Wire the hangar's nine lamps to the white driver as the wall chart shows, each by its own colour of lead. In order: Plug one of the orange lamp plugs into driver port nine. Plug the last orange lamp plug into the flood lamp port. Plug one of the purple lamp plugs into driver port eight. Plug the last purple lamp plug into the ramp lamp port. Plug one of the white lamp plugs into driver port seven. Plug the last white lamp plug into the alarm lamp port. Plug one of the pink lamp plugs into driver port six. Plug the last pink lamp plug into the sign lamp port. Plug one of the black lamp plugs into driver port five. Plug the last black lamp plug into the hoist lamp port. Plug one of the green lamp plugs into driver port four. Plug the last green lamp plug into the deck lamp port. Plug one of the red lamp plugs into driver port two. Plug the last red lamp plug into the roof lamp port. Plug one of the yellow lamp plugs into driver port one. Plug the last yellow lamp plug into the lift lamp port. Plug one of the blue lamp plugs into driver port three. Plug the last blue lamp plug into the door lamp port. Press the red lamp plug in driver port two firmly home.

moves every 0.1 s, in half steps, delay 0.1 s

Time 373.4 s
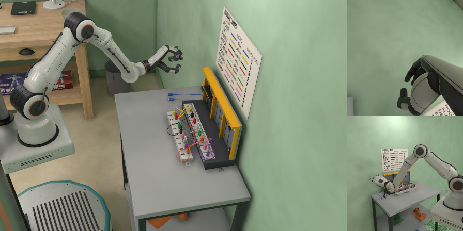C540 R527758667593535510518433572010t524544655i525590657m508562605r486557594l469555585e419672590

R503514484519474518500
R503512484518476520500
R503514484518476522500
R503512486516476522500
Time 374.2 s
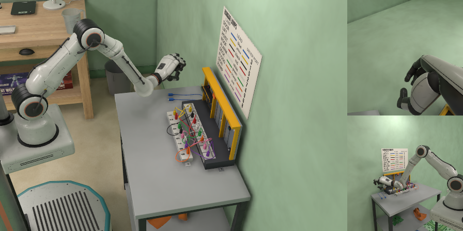C540 R526767665566554552517421559010t524544655i525590657m508562605r486557594l469555585e430673577

R501516488509476526500
R501516488507476526500
R501516488504476528500
R503516486502476529500
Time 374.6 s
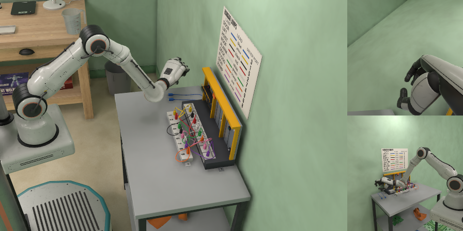C540 R525772663541562567524422558010t524544655i525590657m508562605r486557594l469555585e437678571

R501516488500476529500
R501516488496478528500
R501516488492478527500
R501518488488478526500
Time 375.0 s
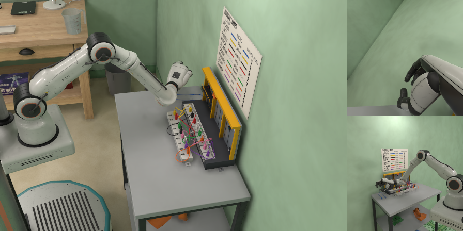C540 R524776661517568571529427562010t524544655i525590657m508562605r486557594l469555585e441682568

R500518490484480525500
R498518491481484525500
R498516489477486524500
R499516487475488521500
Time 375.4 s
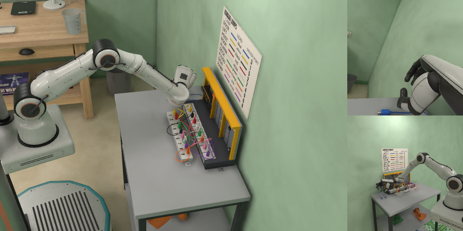C540 R522782658489578562532444577010t524544655i525590657m508562605r486557594l469555585e446690567

R498518489474492519500
R498518491470494518500
R498516491468496516500
R498514491469500512500
